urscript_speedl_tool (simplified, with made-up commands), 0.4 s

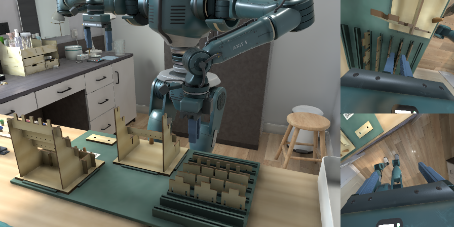R -283 175 1148, 0 100 0, -79 0 61, 110. L 63 356 710, 0 100 1, 38 -1 92, 17. Base. Camera 487, 0 38 93, 100 1 0

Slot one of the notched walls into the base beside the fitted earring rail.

right: speedl(in_tool([0.000, 0.000, 0.000, 0.00, 0.00, 0.00]), a=5)
right: rq_move(0)
left: speedl(in_tool([-0.133, -0.136, 0.063, -0.01, 0.01, 0.00]), a=5)
left: rq_move(216)
set_base([0.000, 0.000, 0.000])
